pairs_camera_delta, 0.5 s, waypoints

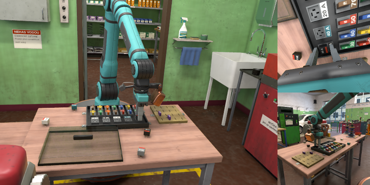R 1 108 1085, -7 93 36, -21 -36 91, 39. Camera 532, 7 -93 -36

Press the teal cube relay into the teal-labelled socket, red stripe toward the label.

position x=-29 y=-27 z=-1 rotation rx=-0.1 ry=+0.0 rz=+0.1
